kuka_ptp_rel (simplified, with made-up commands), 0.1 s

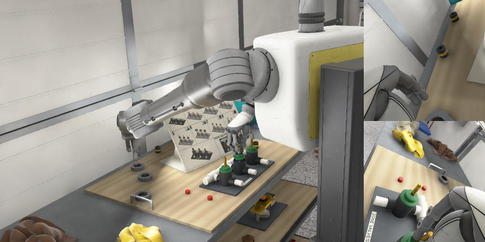R joints 48 55 -69 119 75 -47 -19, 512 -113 122, 0 0 -100, 6 100 0, 1, tips 17 42 135, 26 60 136, 7 58 135, -11 44 66. L joints 59 27 -63 47 64 -37 8, 840 190 65, 0 0 -100, -91 42 0, 77, tips 11 -4 134, 26 -97 135, 7 -98 135, -11 -43 71. Torso joints 838. Base. Camera -700 833 741, 83 -47 -30, -52 -85 -7

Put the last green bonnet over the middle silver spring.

R: PTP_REL {A1 -0.20, A2 -0.19, A3 -0.13, A4 -0.29, A5 -0.20, A6 0.16, A7 -0.17}
R: GRIP(0.0)
L: PTP_REL {A1 -0.01, A2 0.02, A3 0.00, A4 0.06, A5 -0.05, A6 -0.01, A7 0.05}
L: GRIP(77.6)
